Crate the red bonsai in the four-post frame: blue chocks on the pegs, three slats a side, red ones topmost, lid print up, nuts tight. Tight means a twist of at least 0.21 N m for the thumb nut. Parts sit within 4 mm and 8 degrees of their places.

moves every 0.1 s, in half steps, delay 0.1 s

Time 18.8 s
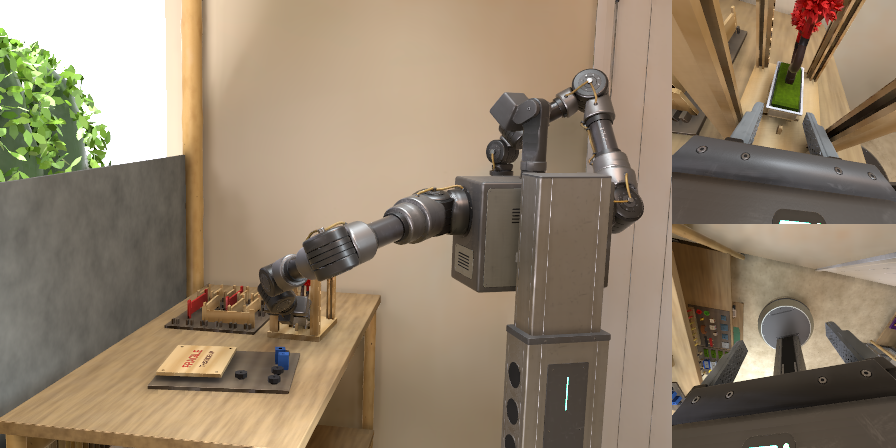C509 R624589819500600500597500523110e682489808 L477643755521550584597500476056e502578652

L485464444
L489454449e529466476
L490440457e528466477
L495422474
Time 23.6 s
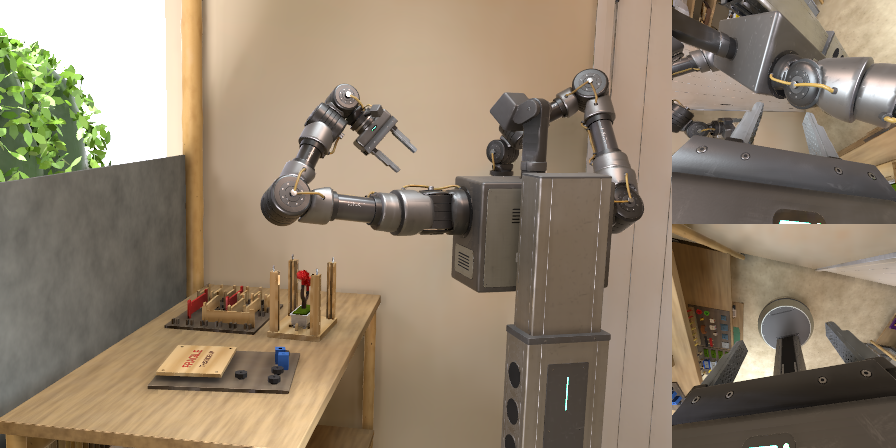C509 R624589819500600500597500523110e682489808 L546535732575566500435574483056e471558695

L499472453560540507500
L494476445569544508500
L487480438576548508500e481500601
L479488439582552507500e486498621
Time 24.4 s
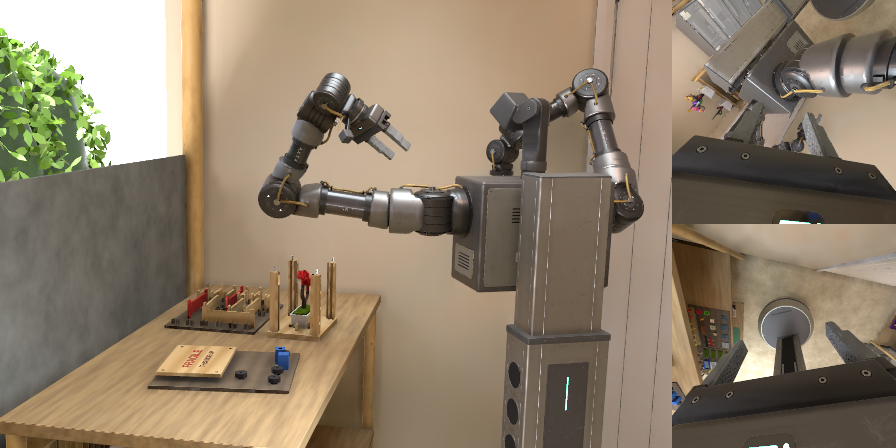C509 R624589819500600500597500523110e682489808 L537530710578558523457523587056e467557736

L449516472587558493500e535454626
L448516486583558488500e543446619
L449514496576556486500e546446604
L452512503567554485500e551444594
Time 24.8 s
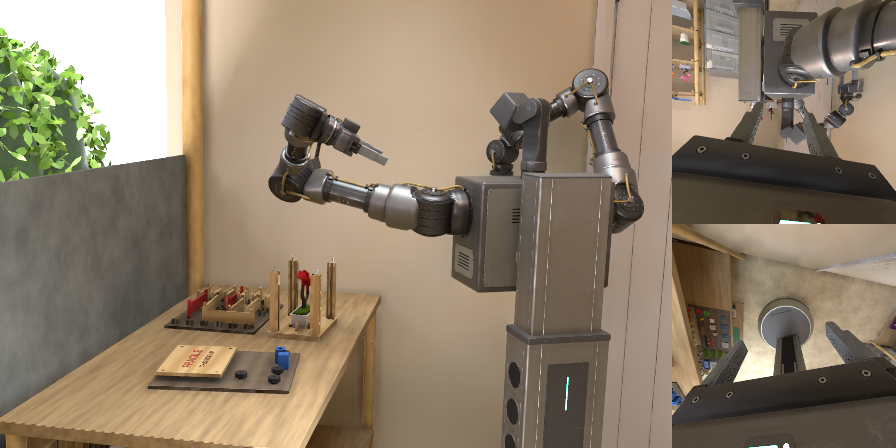C509 R624589819500600500597500523110e682489808 L526534706591537517495469595056e475548759

L458510507558550484500e551446579
L463506510550546485500e551450566
L470504511542540486500e546458553
L476502511533532490500e541460540
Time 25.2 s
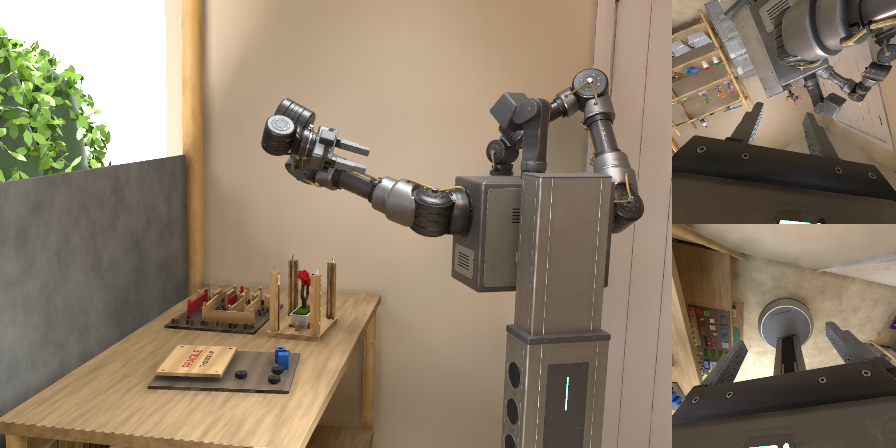C509 R624589819500600500597500523110e682489808 L519535707597525500516439578056e483540770

L482500509522526492500e532470528
L489500506515516494500
hold
L498500501503502501500
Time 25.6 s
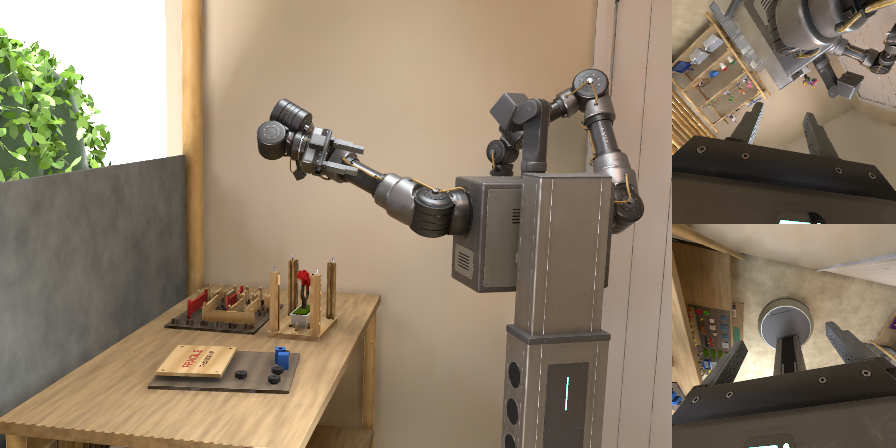C509 R624589819500600500597500523110e682489808 L516535709597520488523427564056e489534777

L499500498
L502500499500500500500
L502500499
hold
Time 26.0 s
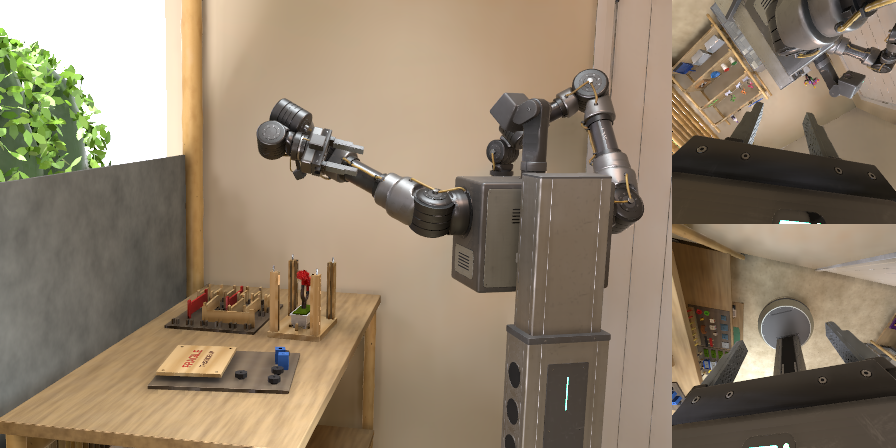C509 R624589819500600500597500523110e682489808 L516535709597520487523427564056e489534777

L496508495503504501500
L485524489509514507500e510484505
L469548480518526513500e521470511
L451572478527538520500e530458512
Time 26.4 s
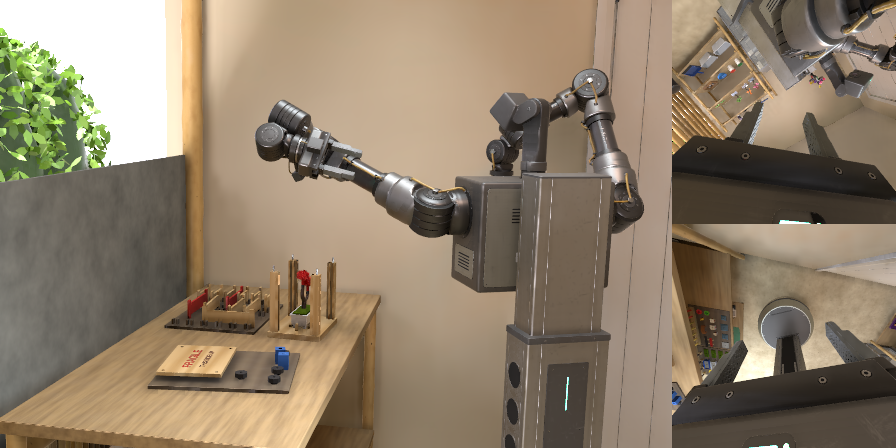C509 R624589819500600500597500523110e682489808 L514539708596523482529425559056e490533778

L432598485534548528500e539450513
L410618506543558535500e550440513
L393630538552564542500e560430512
L381630581559568548500e569424508
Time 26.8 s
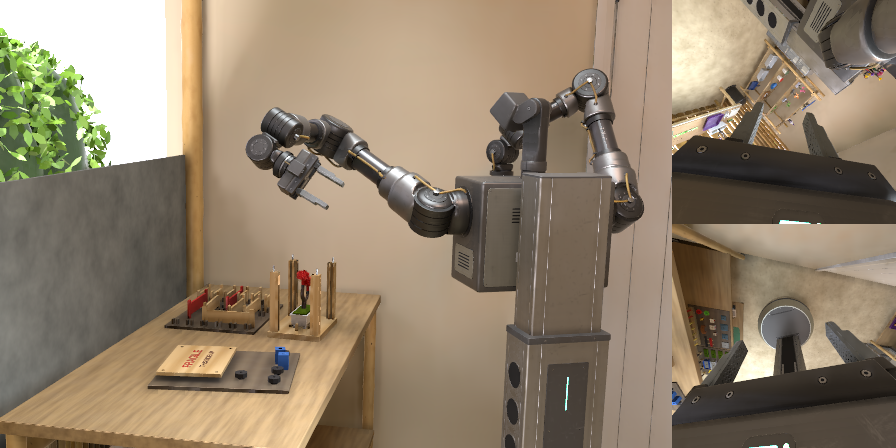C509 R624589819500600500597500523110e682489808 L496563708574553459563424516056e500520781

L379616627563566553500e576422503
L386592667565564552500e578424498
L400562694567560552500e579428494
L422532705565554548500e577434488
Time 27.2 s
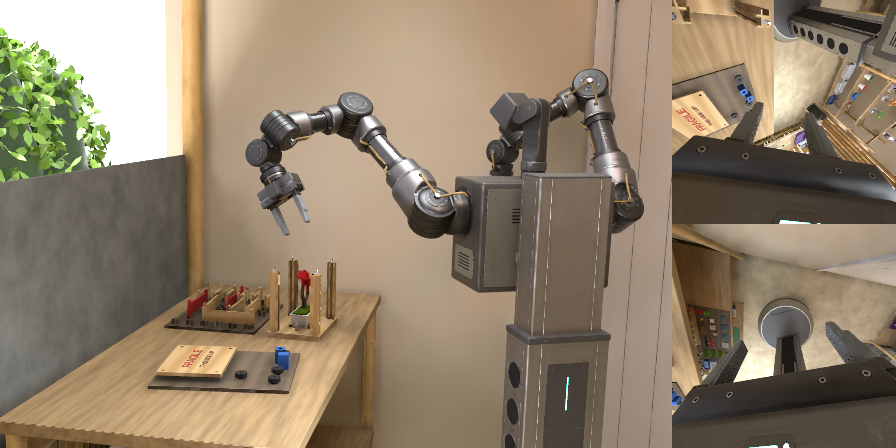C509 R624589819500600500597500523110e682489808 L473582739531589467578456456056e515506781

L447506693559544542500e570444486
L468488668549536533500e559454486
L482480629537526524500e544466487
L491484585525516516500e531478491
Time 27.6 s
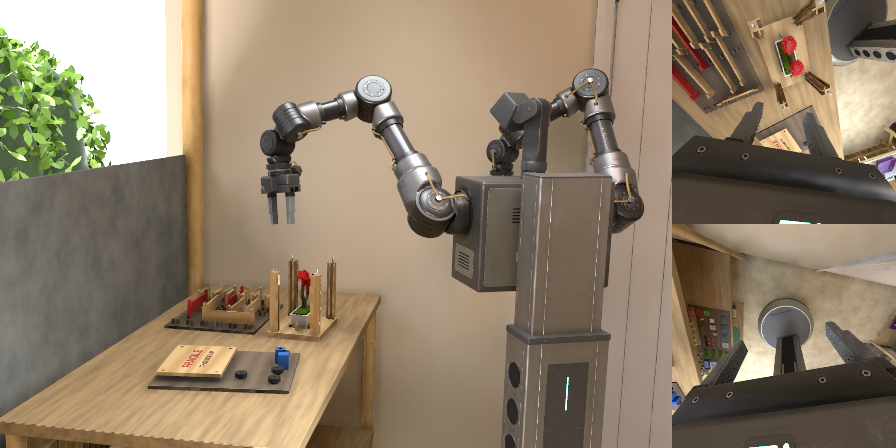C509 R624589819500600500597500523110e682489808 L465582773504600495568493427056e527496778

L497492537512508508500
L499498509
hold
hold
hold
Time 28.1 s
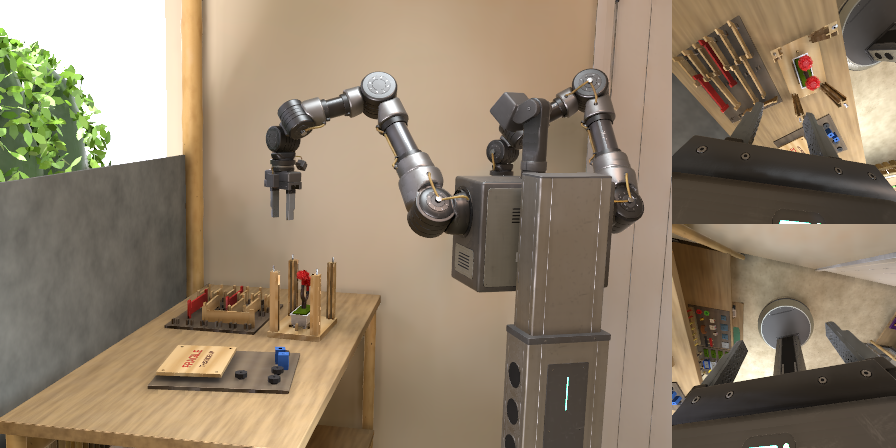C509 R624589819500600500597500523110e682489808 L465581778500600500566500425056e529495778

hold
L501514474497492503478
L503532445494486507500
L507546422491480510500
L507552410489476511500
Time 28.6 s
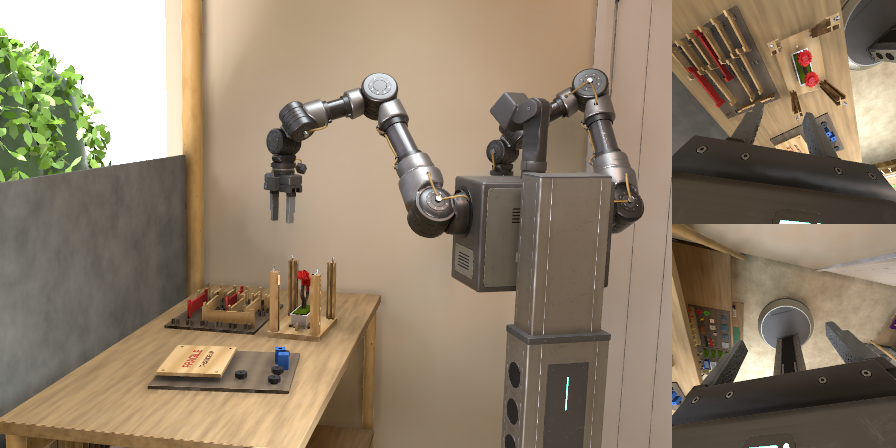C509 R624589819500600500597500523110e682489808 L465585771497600497570500429041e530498782

L507556405487474511500e488530526
L506556404486474509500
L506556404486474509500
L507556405486474509500
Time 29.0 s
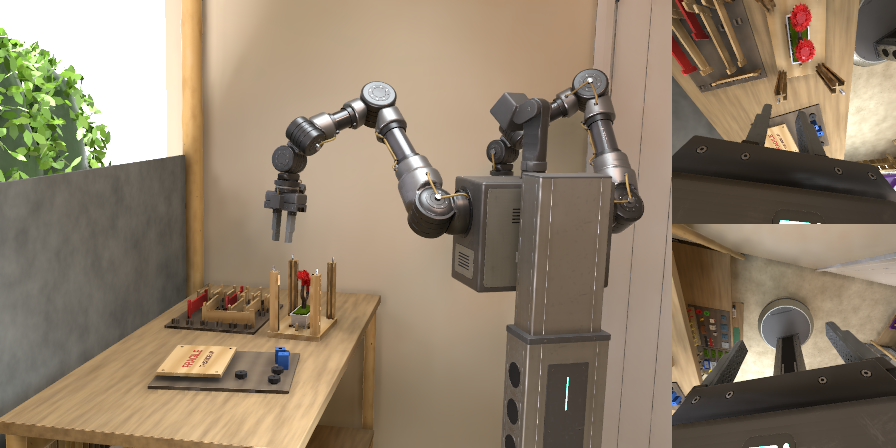C509 R624589819500600500597500523110e682489808 L466596752491599488582500443034e526504787

L507556405484476508500
L508556403484476508500e447544507
L509556405483476506500e442546500
L511556404485474506500
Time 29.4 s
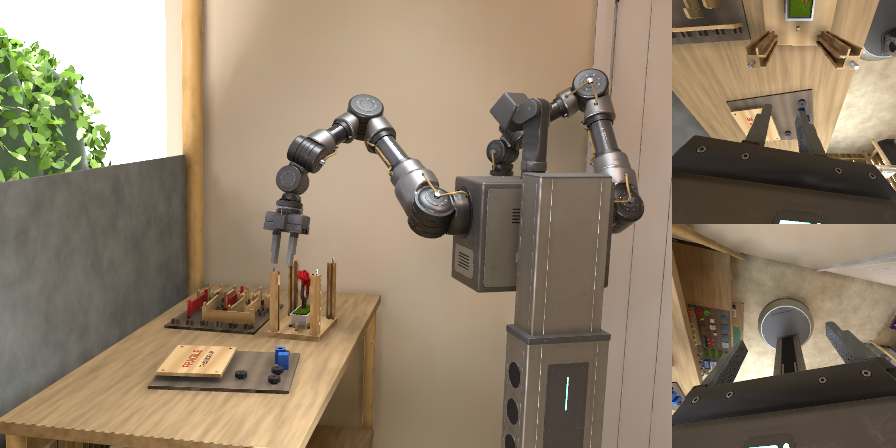C509 R624589819500600500597500523110e682489808 L468608733489596476591500458034e515513788

L509556405485474506500
L509554405483474506500
L509554405482474505500
L511554404484474504500
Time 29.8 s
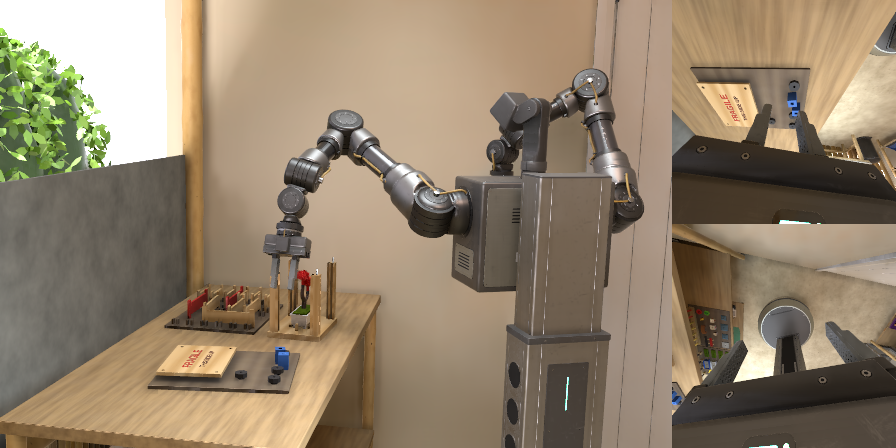C509 R624589819500600500597500523110e682489808 L469619713490593464597500475034e501526786

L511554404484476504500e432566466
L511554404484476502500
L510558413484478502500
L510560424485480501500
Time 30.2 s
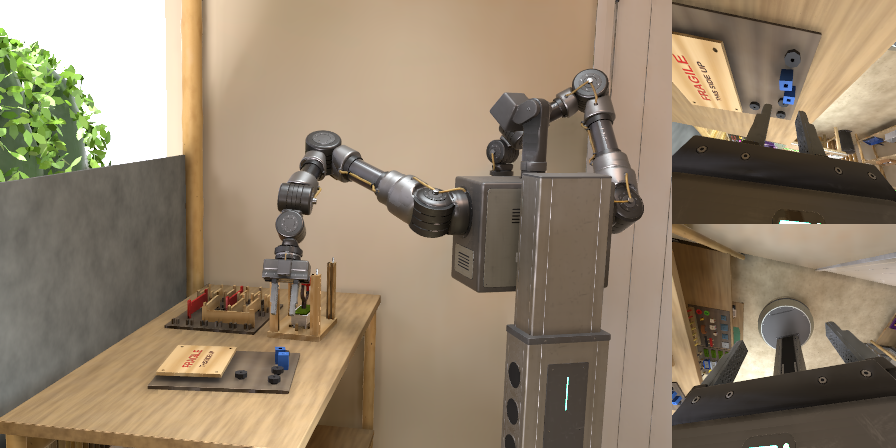C509 R624589819500600500597500523110e682489808 L471630694496588452600500493034e488541779

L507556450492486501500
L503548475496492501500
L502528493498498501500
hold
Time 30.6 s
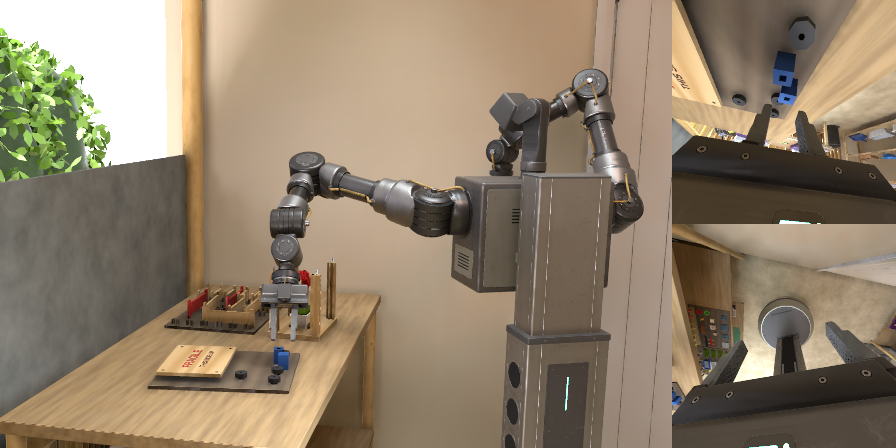C509 R624589819500600500597500523110e682489808 L472641684500585447600501501034e482551775

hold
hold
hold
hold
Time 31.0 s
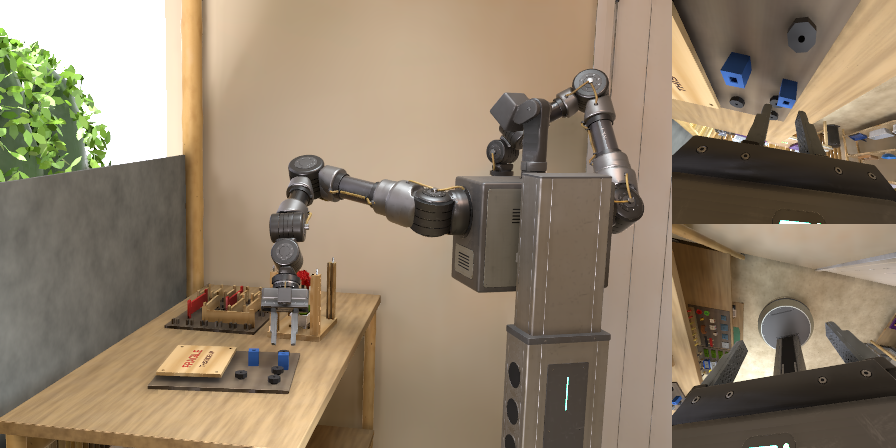C509 R624589819500600500597500523110e682489808 L472642685500585447600501501034e482552775

L503520501
L503538503499502498500
L503544503
L501538502
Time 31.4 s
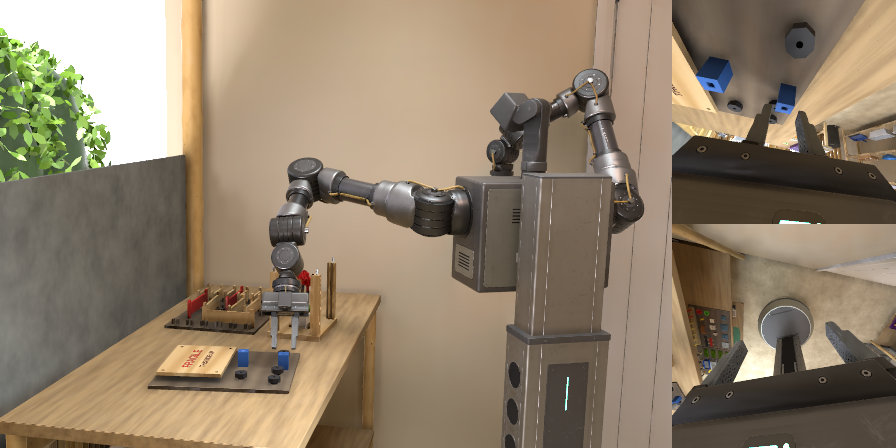C509 R624589819500600500597500523110e682489808 L473646685500585447600500500034e481556775

L500524500
hold
hold
L500498500500500500466
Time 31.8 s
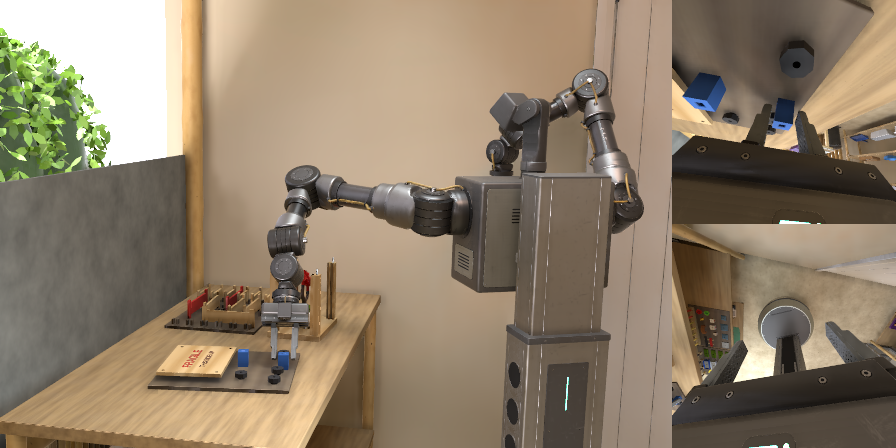C509 R624589819500600500597500523110e682489808 L473651685500585447600500500034e481559775

hold
L500500500
hold
hold
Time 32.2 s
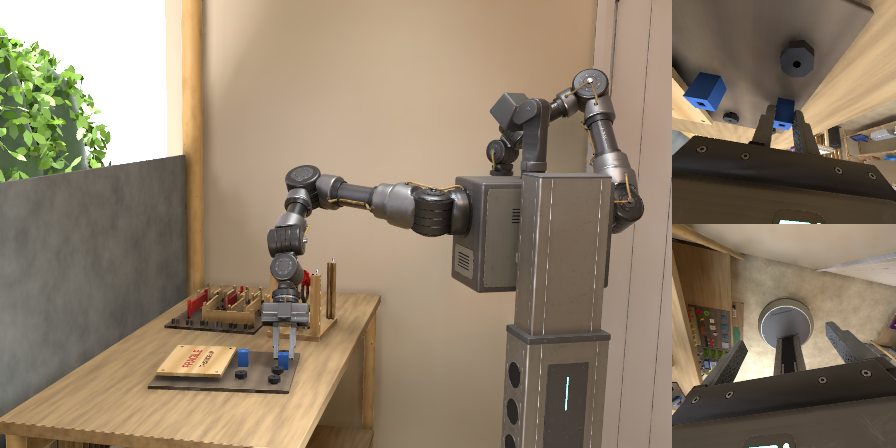C509 R624589819500600500597500523110e682489808 L473651685500585447600500500023e481559775

hold
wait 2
L500472500e502472495
L501444502502498499500e508450503
L504436509502486499500e514446508
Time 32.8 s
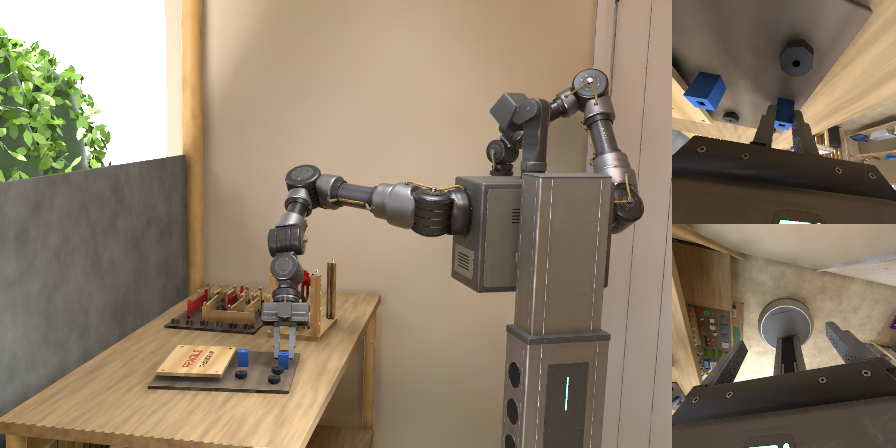C509 R624589819500600500597500523110e682489808 L473649685500585447600500500023e481557775

L506448515500474500500e515458511
L504466522498464501500e513466506
L502478523498460501500e508470499
L503486525500460500500e504476494
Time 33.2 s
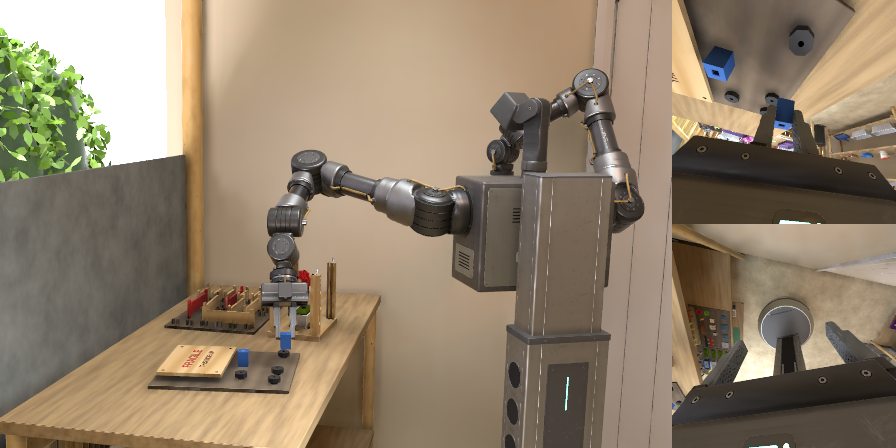C509 R624589819500600500597500523110e682489808 L474638689510585448598500519023e484546776

L507488523500460500500
L507490525500458500500
L505494526500458500500
L504496526502458499500
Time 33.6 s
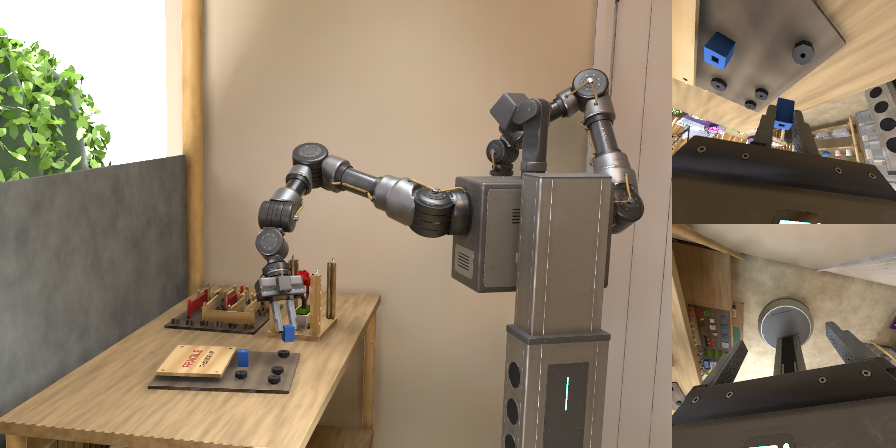C509 R624589819500600500597500523110e682489808 L475635694525585453588500547023e484542773

L504498526502460499500
L505500526500460500500
L506500528500460500500
L504500528500460500500
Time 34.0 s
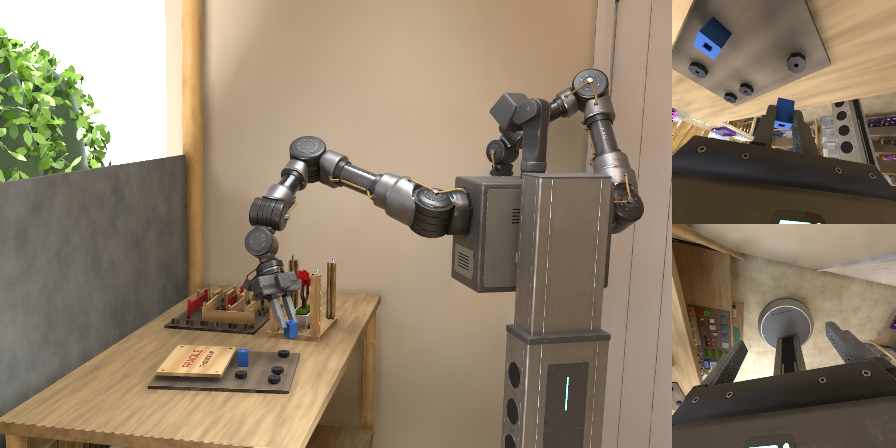C509 R624589819500600500597500523110e682489808 L475635698536585461574500567023e482538769

L502500529500460500500
L502500527500458500500
L504500528500458500500
L504500528500460500500
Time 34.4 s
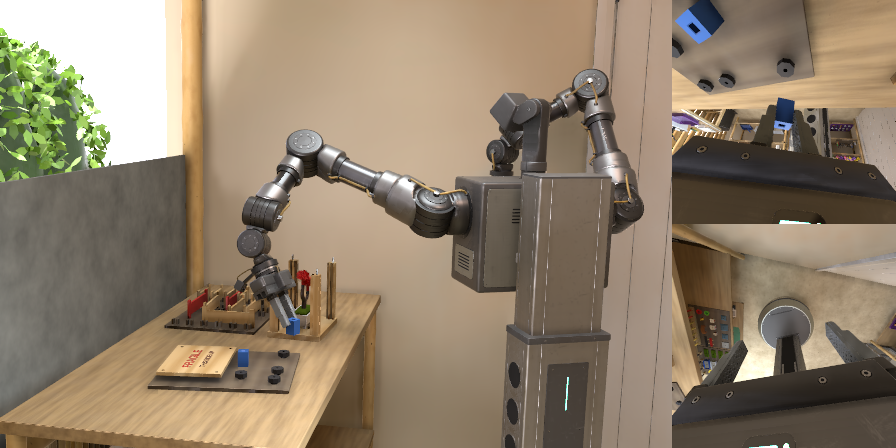C509 R624589819500600500597500523110e682489808 L476635705546585474549500587023e480533759

L502500529500460500500e490474446
L500500528500460500500
L502500529502460499500
L502500529500458500500
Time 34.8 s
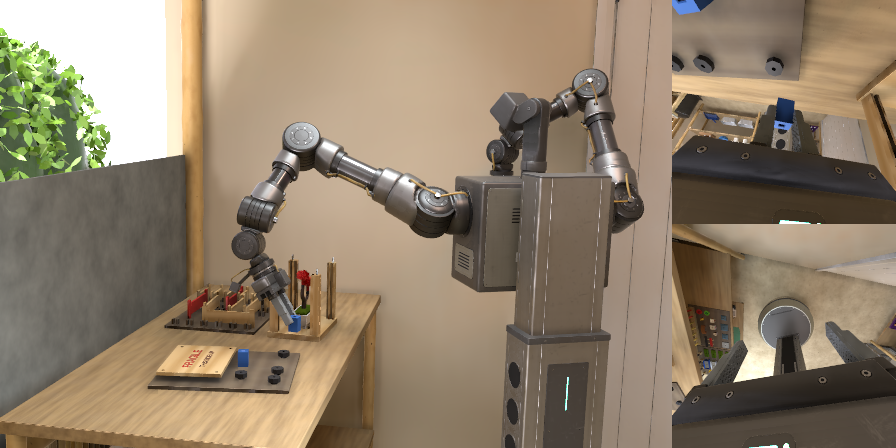C509 R624589819500600500597500523110e682489808 L476635710551585486526500597023e478529751

L501500530500458500500
L501500530500460500500
L500500528501460502500
L500500528501458502500
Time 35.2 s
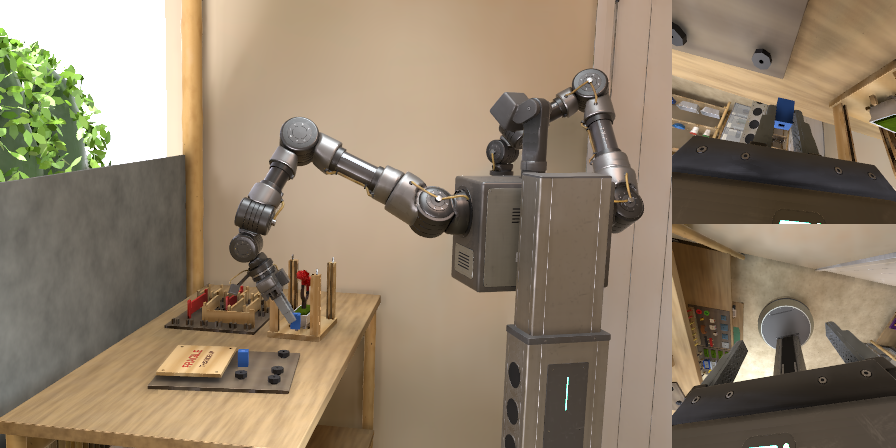C509 R624589819500600500597500523110e682489808 L477635717553585503494500600023e477525739

L499500530500458500500
L499500530500460500500
L498500529500460500500
L498498529500460500500e500496478
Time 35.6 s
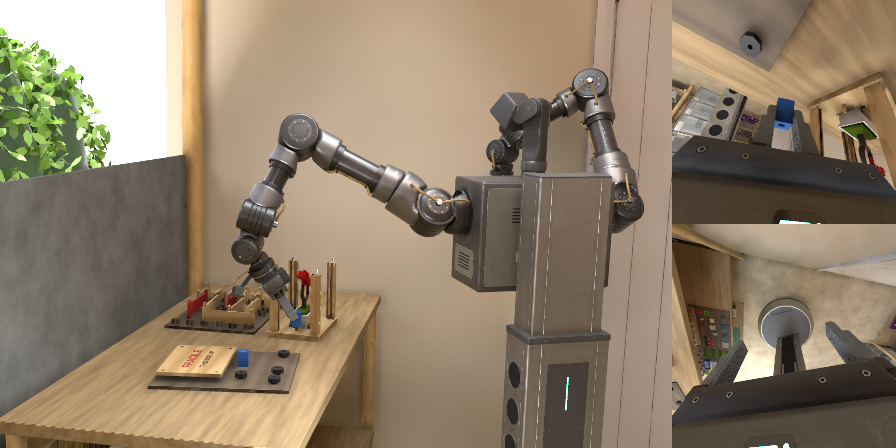C509 R624589819500600500597500523110e682489808 L476635723549585518465500594023e478522730

L498498529500460500500e499504492
L498500529500460500500e497504499
L495500527502458499500e497506499
L497500527502458499500e498504501
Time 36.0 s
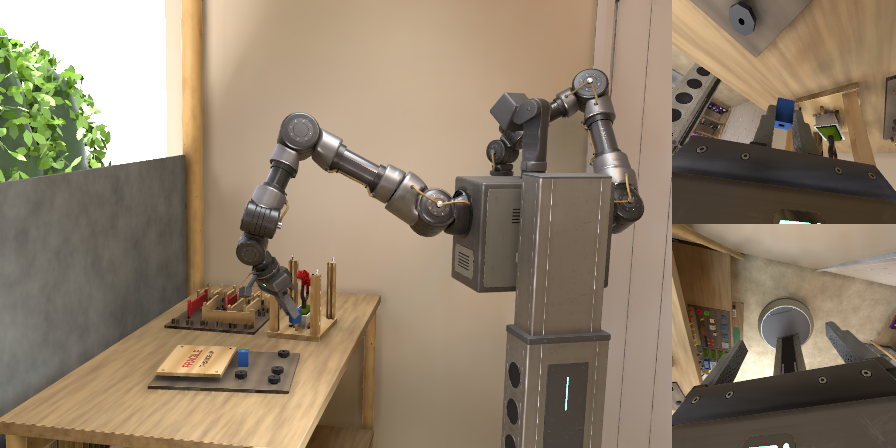C509 R624589819500600500597500523110e682489808 L476635728542585531440500580023e477523730

L497500527500458500500
L495500527501460502500e500500506
L495500527501460502500e498504511
L495502527500460500500e500498504
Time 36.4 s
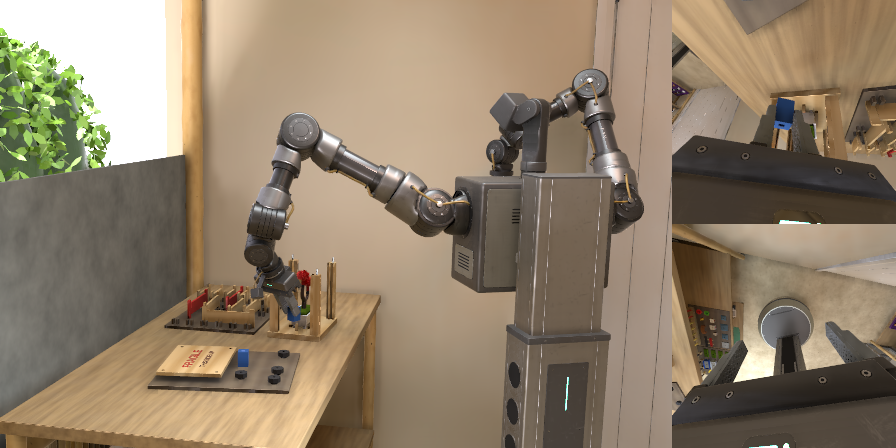C509 R624589819500600500597500523110e682489808 L475635734531585543420500559023e477523731

L495502527500460500500
L495504527500460500500
L498508529500462500500e500502511
L504518544500472500500e496514529
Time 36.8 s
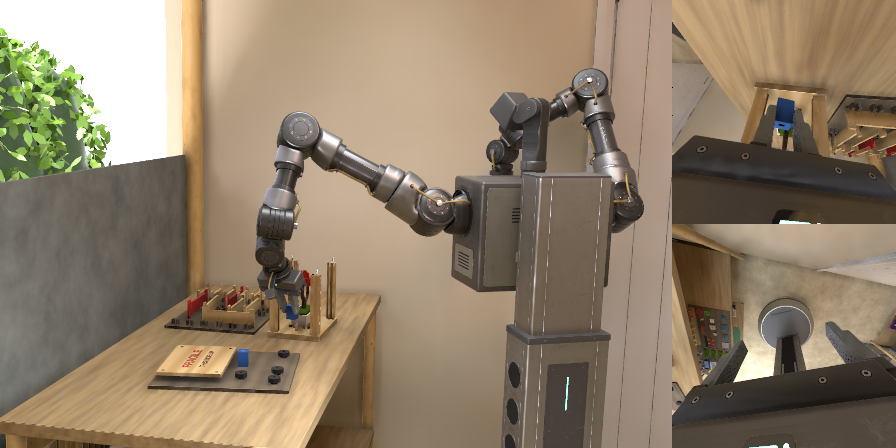C509 R624589819500600500597500523110e682489808 L474636739518585550406500534023e478522731

L509528557500484500500e494518534
L511532558
L511528547
L508516527
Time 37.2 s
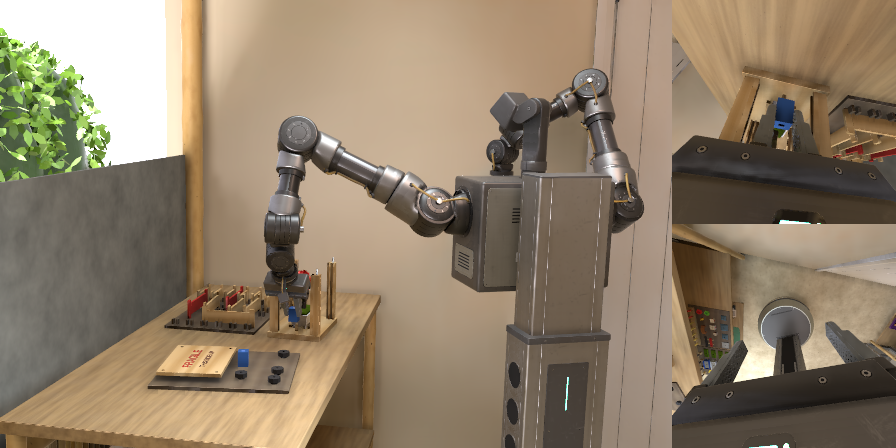C509 R624589819500600500597500523110e682489808 L475642750513585551403500524023e476526736

hold
hold
hold
L502508506
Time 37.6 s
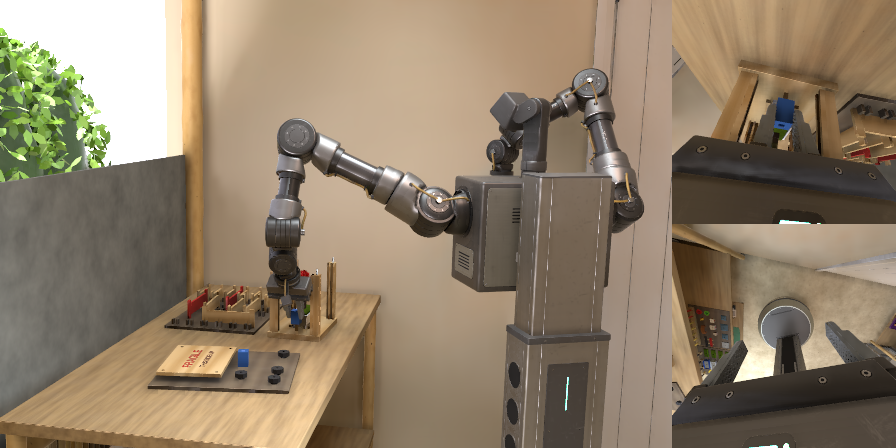C509 R624589819500600500597500523110e682489808 L476643752513585551403500524023e476526737

L503516507502500499500
L502522506
L500524500
L500526500
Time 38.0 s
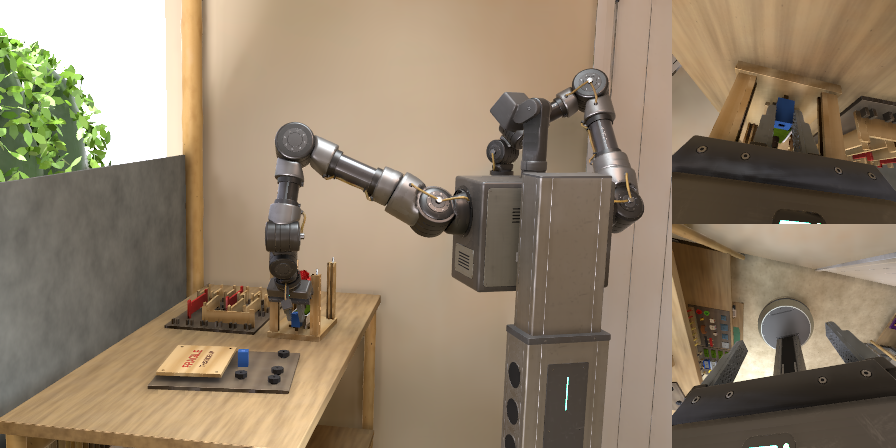C509 R624589819500600500597500523110e682489808 L476646753513584552403500524023e475529736

L500528500
L500522500
hold
hold
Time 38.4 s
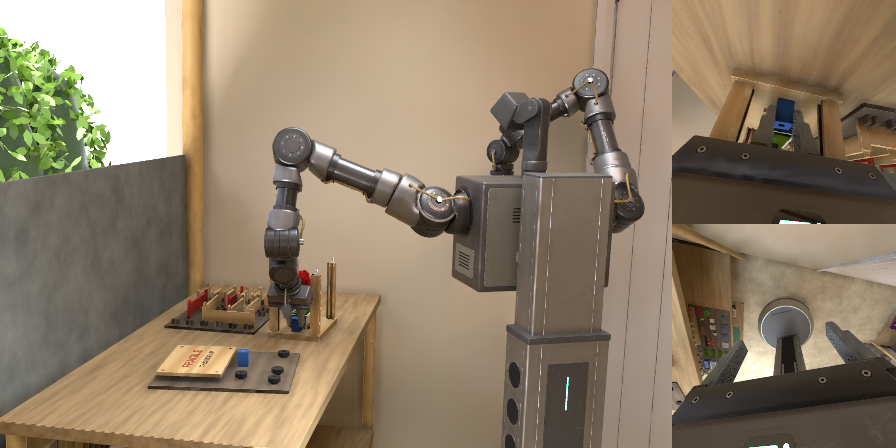C509 R624589819500600500597500523110e682489808 L476649754513584553403500524023e474531735

L500504500
L500500500498500501511
hold
hold
hold
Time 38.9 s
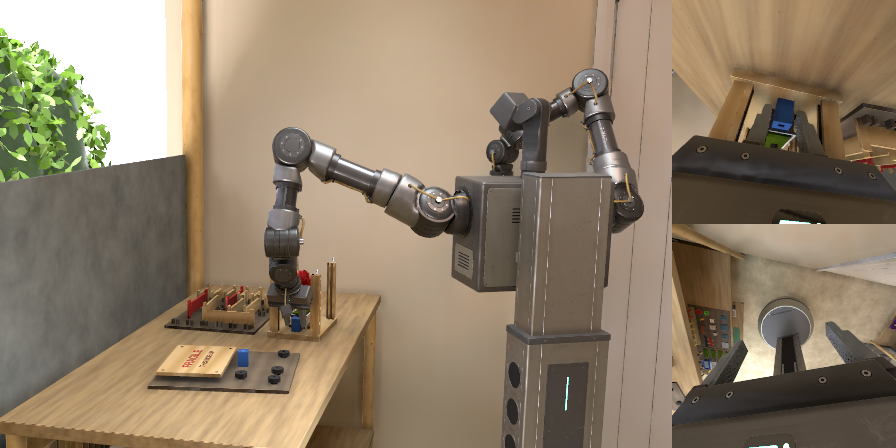C509 R624589819500600500597500523110e682489808 L476649754513584552403500524034e474531735

L501494497
L497476486
L494456472
L491444460498502501500
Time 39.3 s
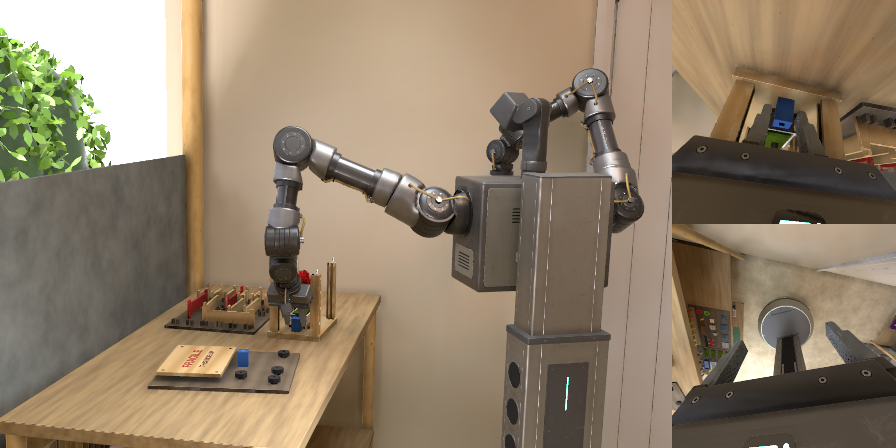C509 R624589819500600500597500523110e682489808 L476646752513585552403500524034e475528736

L489446455494506500506
L487466449486516503500
L485488448479526506500
L484500446474530510500
